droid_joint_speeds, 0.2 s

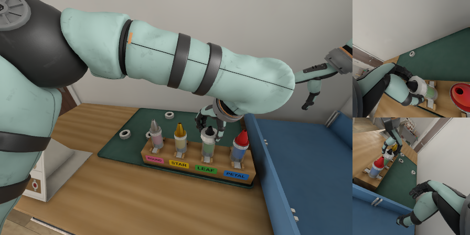R joints 97 59 -42 66 140 -110 1, 625 -212 1070, 0 0 -100, 37 93 0, 57, tips 12 4 104, 17 74 105, 3 74 105. L joints 143 33 -103 93 137 -113 163, 514 10 1017, 0 0 -100, -70 -71 0, 43, tips 13 -12 105, 18 -68 106, 4 -67 106. Torso joints 149. Base. Head 14 21. Camera 222 21 1275, 79 23 -57, 24 -97 -6

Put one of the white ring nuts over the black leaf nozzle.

[0.00, 0.00, 0.00, 0.00, 0.00, 0.00, 0.00, 0.29, 0.000, 0.000, 0.000, 0.000, 0.000, 0.000, 0.000, 0.000, 0.000, -0.06, 0.03, 0.03, 0.06, -0.11, 0.05, -0.05, 0.65, -0.002, 0.010, 0.002, -0.001, -0.005, 0.000, 0.002, -0.008, 0.004, 0.000, 0.000, 0.000, 0.00, 0.00, 0.00]
